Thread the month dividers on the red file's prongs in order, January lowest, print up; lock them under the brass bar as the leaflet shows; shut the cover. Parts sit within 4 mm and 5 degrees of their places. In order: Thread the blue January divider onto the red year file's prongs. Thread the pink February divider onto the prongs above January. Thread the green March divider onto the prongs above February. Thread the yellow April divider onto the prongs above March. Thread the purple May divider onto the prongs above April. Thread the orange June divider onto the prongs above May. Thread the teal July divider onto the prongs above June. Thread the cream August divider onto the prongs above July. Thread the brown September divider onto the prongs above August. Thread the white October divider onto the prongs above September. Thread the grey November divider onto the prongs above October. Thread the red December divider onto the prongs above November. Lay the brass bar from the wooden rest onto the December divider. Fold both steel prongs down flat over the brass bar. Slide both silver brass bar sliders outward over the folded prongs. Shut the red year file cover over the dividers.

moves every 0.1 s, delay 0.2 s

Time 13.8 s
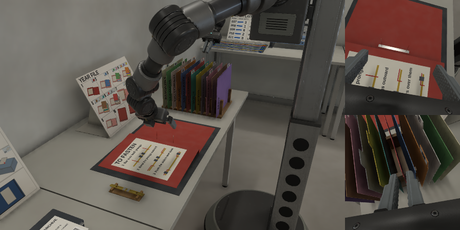C526 R543609686467570437413502549014e621519716 L487640518528571565592500461110e499538448

R496500501502498498500
hold
R502500500500500500500
hold
hold
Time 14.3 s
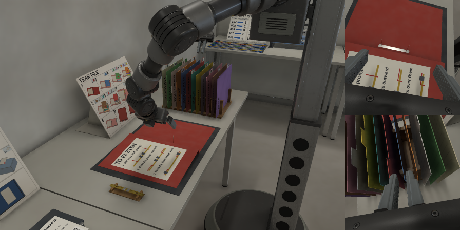C526 R538610686477574437408505540014e605518714 L487640518528571565592500461110e498537449

hold
L500500500
R500507498
R498524492
R496537486
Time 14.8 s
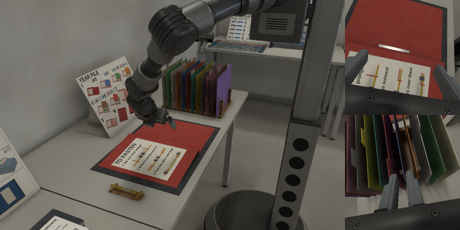C526 R537610686477574437408505539014e605518714 L487641518528571565592500461110e498537449

R495538485
R496527489
R498513494
R500504498
R501500500
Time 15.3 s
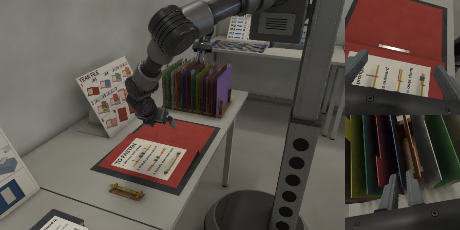C526 R536625680477574437408505539014e600527712 L487641518528571565592500461110e498537449

hold
R500500500500500500486
hold
hold
R500499500
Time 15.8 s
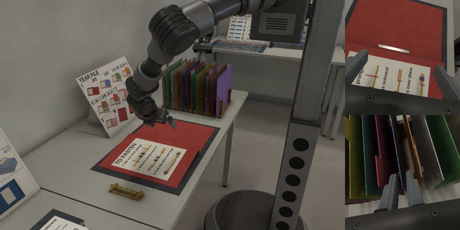C526 R536625680477574437408505539008e599528712 L487641518528571565592500461110e498537449

R500497499
R497482491499500501500
R493465481498500503500
R487457468494500505500e511483504
R484461459491500506500
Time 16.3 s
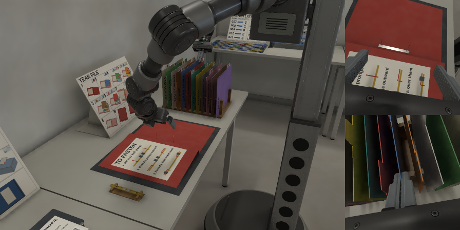C526 R535621678476574437408504539000e600527712 L487641518528571565592500461110e498537449

R480466453488501505500
R477469453488503504500
R475471452487505503500
R474473451487506503500
R473477449486509502500e488515495
